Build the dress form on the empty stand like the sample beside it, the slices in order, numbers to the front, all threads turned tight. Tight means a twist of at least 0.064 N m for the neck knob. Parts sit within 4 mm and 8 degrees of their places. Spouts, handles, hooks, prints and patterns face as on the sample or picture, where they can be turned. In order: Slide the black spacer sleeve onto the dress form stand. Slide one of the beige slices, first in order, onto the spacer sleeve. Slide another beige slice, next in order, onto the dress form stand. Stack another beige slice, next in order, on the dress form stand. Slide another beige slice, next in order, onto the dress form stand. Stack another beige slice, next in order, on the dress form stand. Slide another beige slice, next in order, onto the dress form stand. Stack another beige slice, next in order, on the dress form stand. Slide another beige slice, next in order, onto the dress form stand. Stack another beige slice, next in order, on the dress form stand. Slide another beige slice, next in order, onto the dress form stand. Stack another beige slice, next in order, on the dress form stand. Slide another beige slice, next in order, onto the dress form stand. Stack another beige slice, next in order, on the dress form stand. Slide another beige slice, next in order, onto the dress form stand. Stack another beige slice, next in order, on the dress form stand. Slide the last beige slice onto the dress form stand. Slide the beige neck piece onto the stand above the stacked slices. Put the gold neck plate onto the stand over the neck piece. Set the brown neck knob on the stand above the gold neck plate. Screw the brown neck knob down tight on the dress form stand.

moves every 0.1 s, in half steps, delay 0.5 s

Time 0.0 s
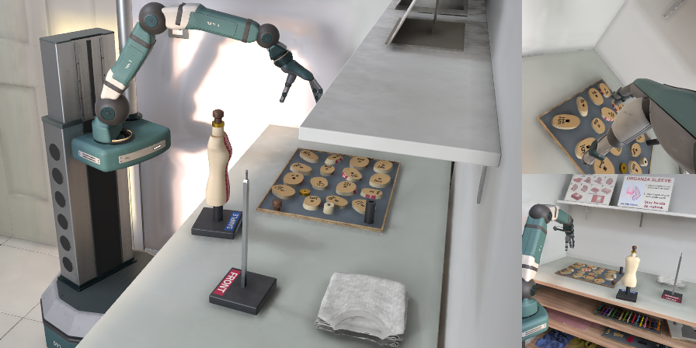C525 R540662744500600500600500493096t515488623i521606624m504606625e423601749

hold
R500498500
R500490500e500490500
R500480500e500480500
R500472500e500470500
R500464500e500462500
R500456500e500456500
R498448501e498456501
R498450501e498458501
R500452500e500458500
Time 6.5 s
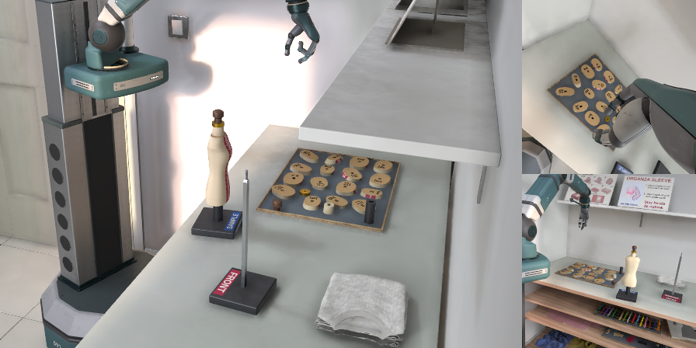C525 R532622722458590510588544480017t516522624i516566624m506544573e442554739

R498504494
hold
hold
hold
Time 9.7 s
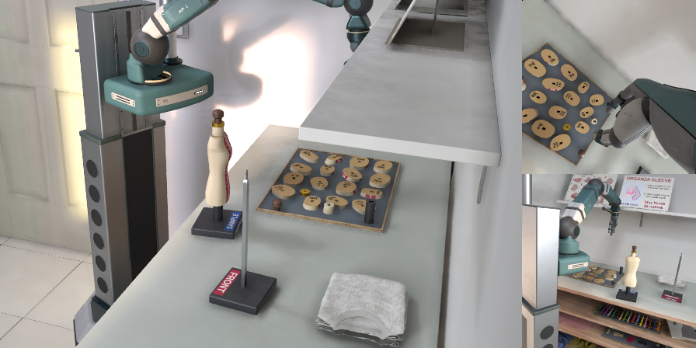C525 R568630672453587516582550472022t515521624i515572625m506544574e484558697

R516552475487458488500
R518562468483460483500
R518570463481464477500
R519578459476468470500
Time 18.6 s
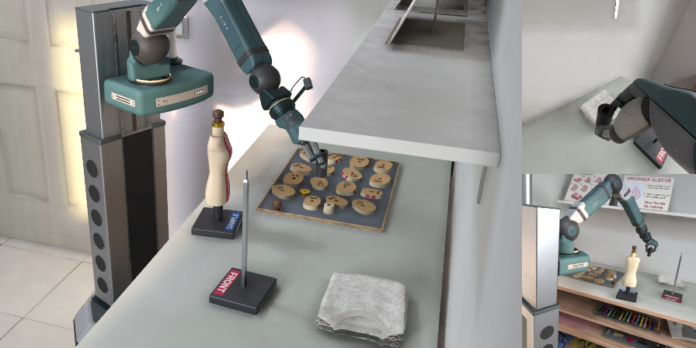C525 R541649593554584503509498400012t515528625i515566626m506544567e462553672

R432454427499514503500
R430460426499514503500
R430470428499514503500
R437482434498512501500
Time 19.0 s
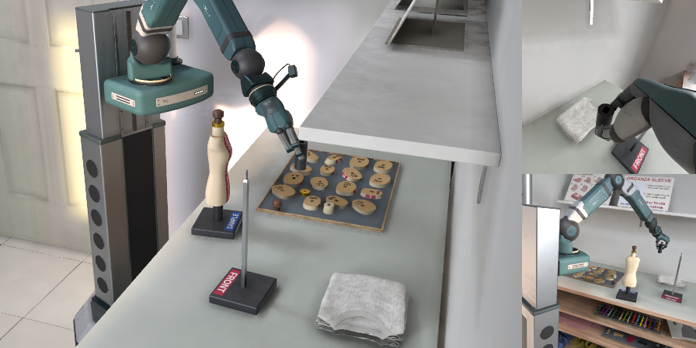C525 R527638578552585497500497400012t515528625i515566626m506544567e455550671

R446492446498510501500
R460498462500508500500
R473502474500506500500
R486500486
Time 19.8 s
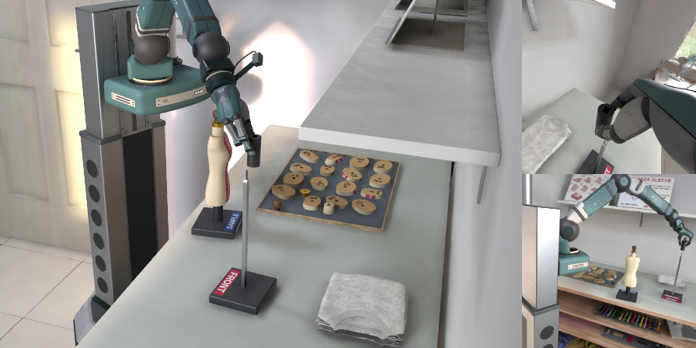C525 R502626551549586488482496402012t515528625i515566626m506544567e447553663

R495500510499502498500
R492502518501504497500
R492506518503504497500
R496512512
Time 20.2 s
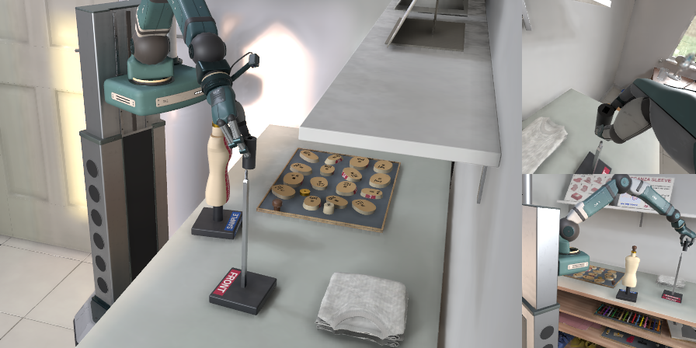C525 R500626549549586487481496402012t515528625i515566626m506544567e446554662

R500518504
R501518502
R500516500
R500514500
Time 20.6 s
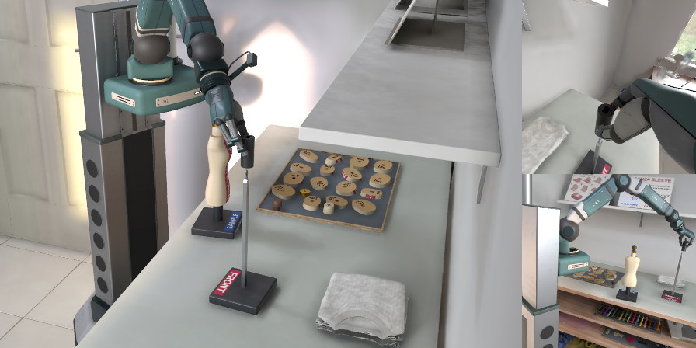C525 R499626551550586487480497402012t515528625i515566626m506544567e445552663

hold
hold
R498500501
hold
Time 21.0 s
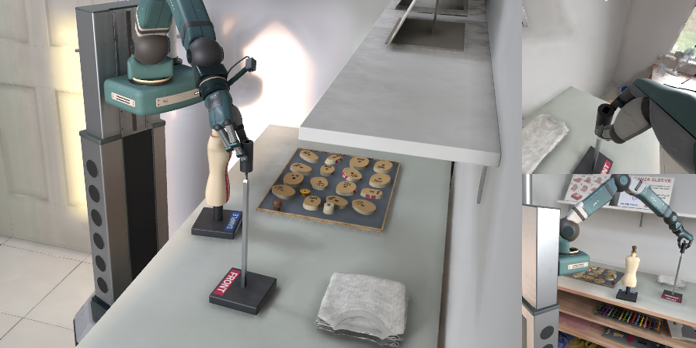C525 R499629552550585487479498402012t515528625i515566626m506544567e445552663

hold
R500506500
R500514500
R502520499
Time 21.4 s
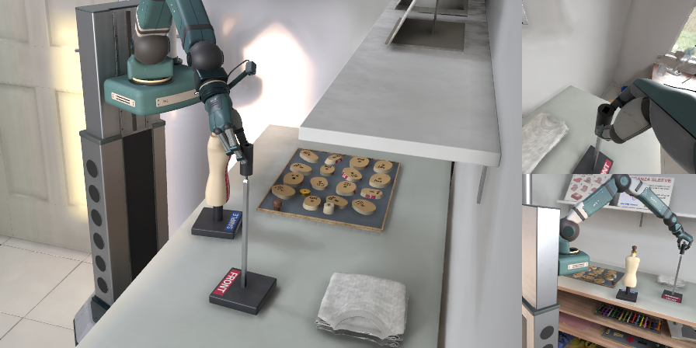C525 R499631552550585487479498402012t515528625i515566626m506544567e446553663

R500520500
R500520500
R500520500
R500526500
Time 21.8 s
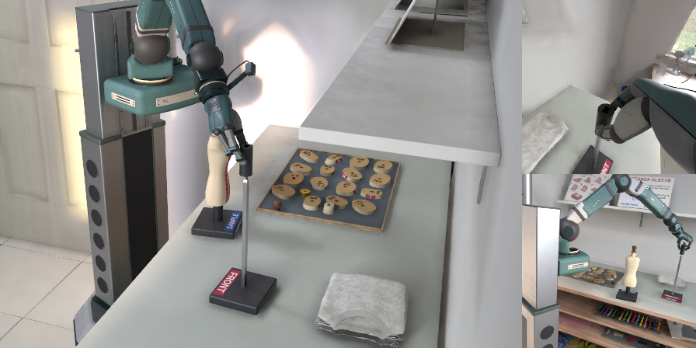C525 R499632552550585487479498402012t515528625i515566626m506544567e446553662

R500534500
R500548500
R500560500
R499570498
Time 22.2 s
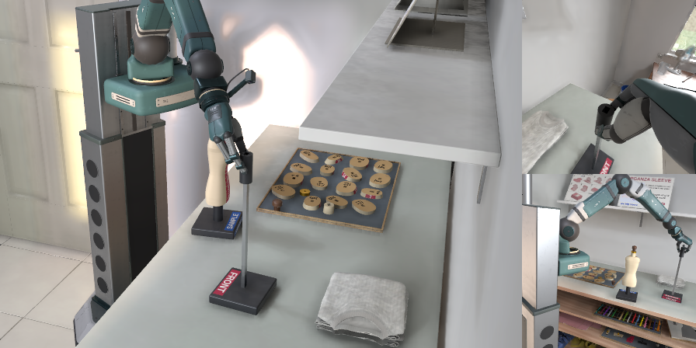C525 R499636552550585487479498402012t515528625i515566626m506544567e446554661

R500574500
R498576501
R500576500
R499576498
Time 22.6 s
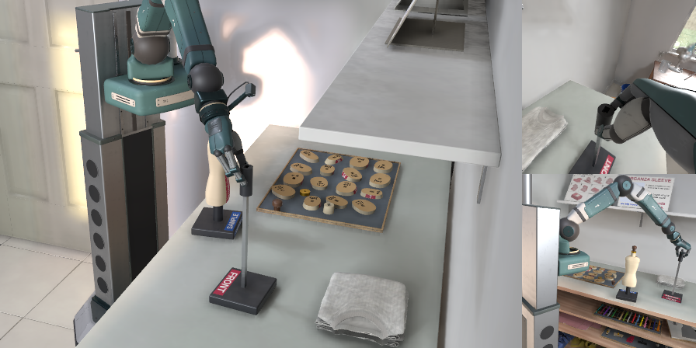C525 R499645553550585487479498402012t515528625i515566626m506544567e447557659

R500574500
R498576501
R499576498
R499574498
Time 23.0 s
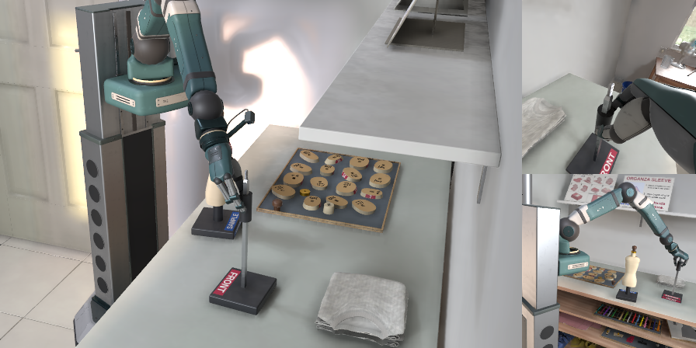C525 R499661552550586487479498402012t515528625i515566626m506544567e449564654

R498574501
R498572501
R500566500
R500554500
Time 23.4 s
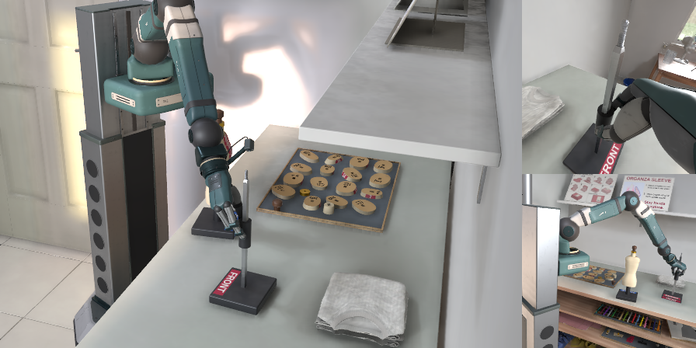C525 R499677552550586487479498402012t515527625i515566626m506544567e451573648

R498542501
R497528499
R500518500
R500514500
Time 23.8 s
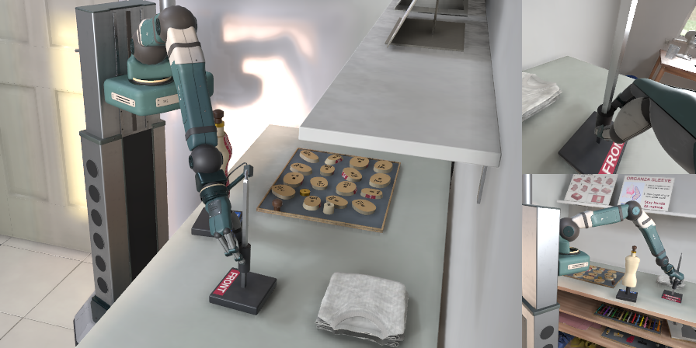C525 R499693552550586487479498402012t515527625i515565625m506544567e453584644

R500510500t501505499i500497499
Rt500502500i500499500
Rt500499500i500501500
Rt500496500i500503500
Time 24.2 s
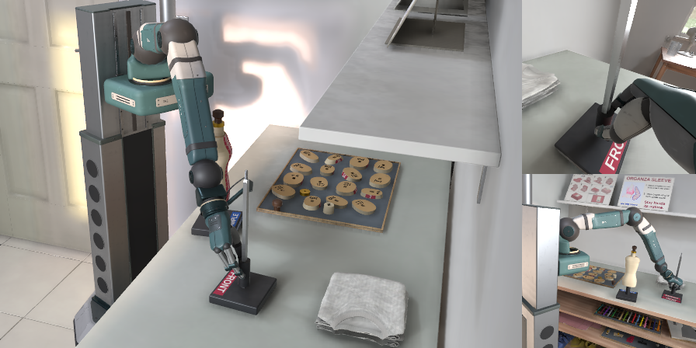C525 R499701552550586487479498402012t515527625i515565625m506544567e454591641

Rt500495500i500505500
Rt500494500i500506500m500500502
Rt500496500i500504500
Rt500499500m500500506
hold
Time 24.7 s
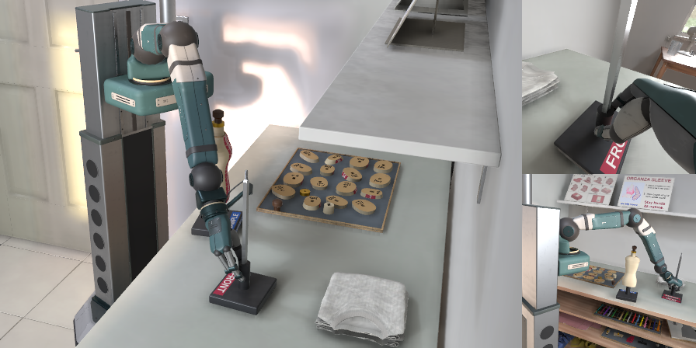C525 R499703552550585487479498402013t515527625i515566626m506544567e454593641

hold
Ri500499500
Rm500500501
hold
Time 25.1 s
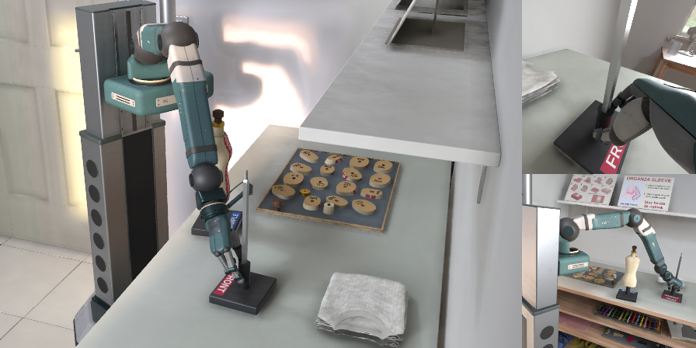C525 R499703552550585487479498402022t515521625i515572626m506544569e454593641

hold
R490490502500502500500t500489500i500510500
R481478505t500483500i500517500
R469474509500504500500
R463476514500506500500
R473472521t500497499
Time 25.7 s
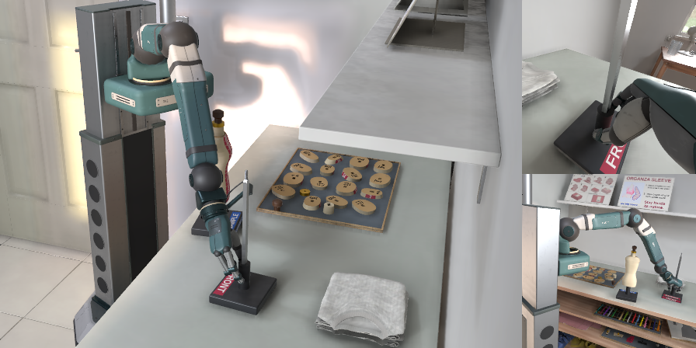C525 R499703552550585487479498402021t515521625i515572626m506543574e454593641

R490466531500500500500
R509458548501494502500
R525448557501490504500
R538438563502480512500
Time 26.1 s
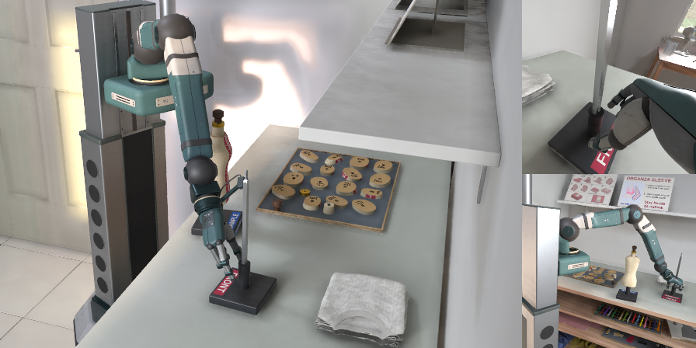C525 R494699554550585486477498403044t515506625i515588626m506543574e453589642

R546436566504470522500
R550440565503464526500
R550446560502462529500
R550454560500460528500
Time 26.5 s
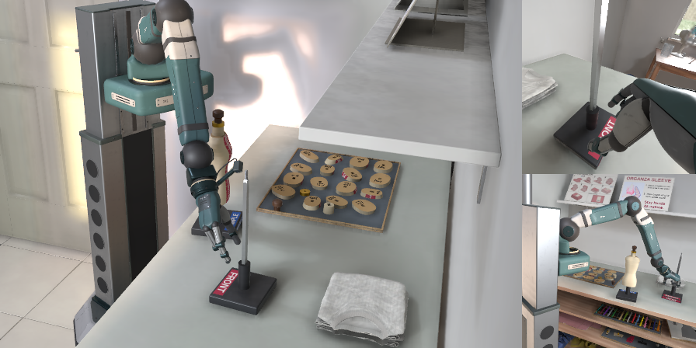C525 R493691562550586487478497402047t515505624i515589626m506543574e451579645

R546462562499458526500
R543470565496458525500
R541476570494458524500
R542482578493458522500
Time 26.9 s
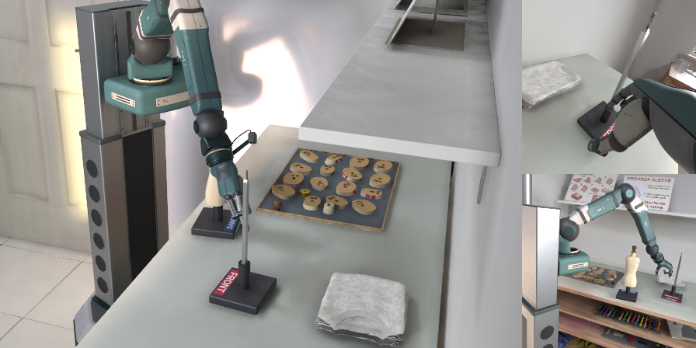C525 R501678576538593497500497400047t515504624i515589626m506543574e453565655

R541490587494458519500
R539500594496466512500
R537508599498474505500
R534516603501480502500
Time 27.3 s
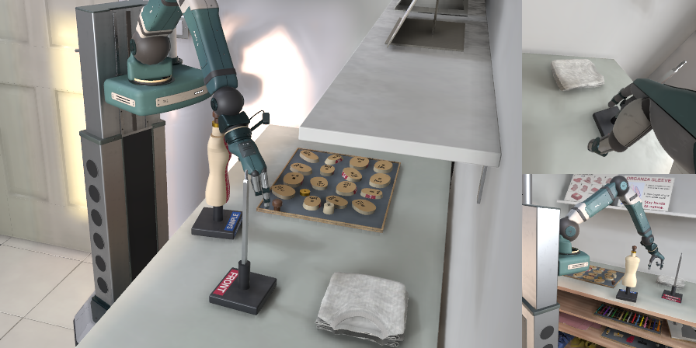C525 R510670589518598504531498405047t515504624i515589626m506543574e456557664

R531524601500482500500
R529530600500482500500
R525534602502482499500
R523536602502482499500
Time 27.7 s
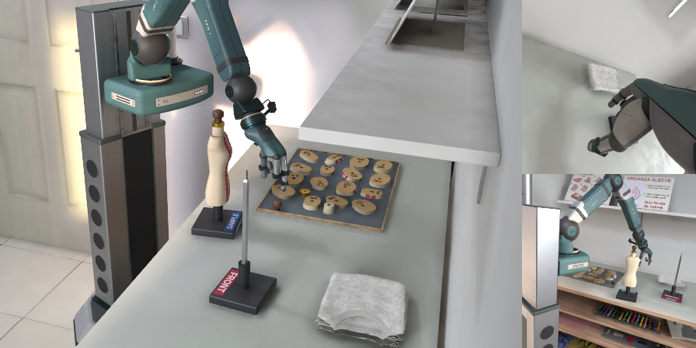C525 R517669608506600502556499417047t515504624i515589626m506543574e458551672

R522538600502480499500
R522538600500480500500
R523536602502480499500
R521536603502478499500
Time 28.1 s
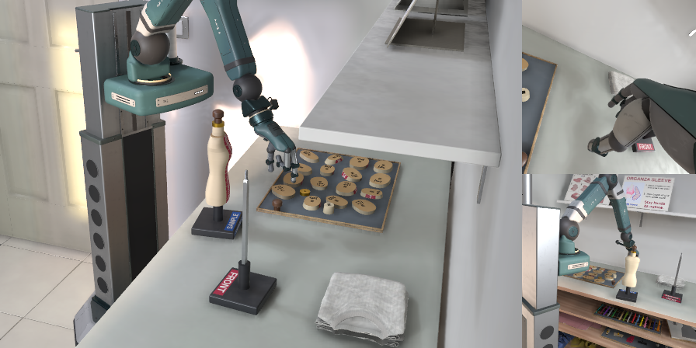C525 R523675629505600502567499426047t515504624i515589626m506543574e462549679

R521536603500478500500
R521532601500476500500
R519532604502476499500
R518530604502476499500
